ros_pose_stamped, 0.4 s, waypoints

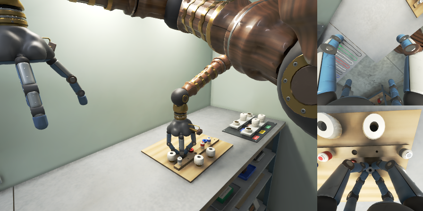R 591 -73 26, -1 0 -100, 71 71 -1, 20, tips 0 -19 177, 20 0 178, 0 20 178, -20 0 178. L 578 454 391, 0 0 -100, 0 -100 0, 195, tips 0 110 179, 110 0 179, 0 -110 179, -110 0 179. Base. Camera 95 468 501, 74 -61 -30, -65 -76 -5
right_pose: {position: {x: 0.5910, y: -0.0730, z: 0.0265}, orientation: {x: -0.382, y: -0.924, z: 0.003, w: 0.003}}
right_gripper: {position: 0.0203}
right_thumb: {thumb_x: 0.0000, thumb_y: -0.0195, thumb_z: 0.1773}
right_index: {index_x: 0.0198, index_y: -0.0003, index_z: 0.1777}
right_middle: {middle_x: 0.0002, middle_y: 0.0204, middle_z: 0.1776}
right_ring: {ring_x: -0.0200, ring_y: -0.0004, ring_z: 0.1776}
left_pose: {position: {x: 0.5779, y: 0.4536, z: 0.3909}, orientation: {x: -1.000, y: 0.000, z: 0.001, w: 0.000}}
left_gripper: {position: 0.1954}
left_thumb: {thumb_x: 0.0000, thumb_y: 0.1098, thumb_z: 0.1788}
left_index: {index_x: 0.1098, index_y: 0.0000, index_z: 0.1788}
left_middle: {middle_x: 0.0000, middle_y: -0.1097, middle_z: 0.1788}
left_ring: {ring_x: -0.1097, ring_y: 0.0000, ring_z: 0.1789}
base: {forward: 0.0000, left: 0.0000, turn_left: 0.000}

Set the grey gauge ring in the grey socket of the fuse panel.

right_pose: {position: {x: 0.5914, y: -0.0727, z: 0.0407}, orientation: {x: -0.382, y: -0.924, z: 0.003, w: 0.003}}
right_gripper: {position: 0.0062}
right_thumb: {thumb_x: 0.0000, thumb_y: -0.0112, thumb_z: 0.1727}
right_index: {index_x: 0.0068, index_y: -0.0002, index_z: 0.1707}
right_middle: {middle_x: 0.0003, middle_y: 0.0074, middle_z: 0.1705}
right_ring: {ring_x: -0.0070, ring_y: -0.0001, ring_z: 0.1705}
left_pose: {position: {x: 0.5780, y: 0.4538, z: 0.3908}, orientation: {x: -1.000, y: 0.000, z: 0.001, w: 0.000}}
base: {forward: 0.0006, left: 0.0001, turn_left: -0.001}
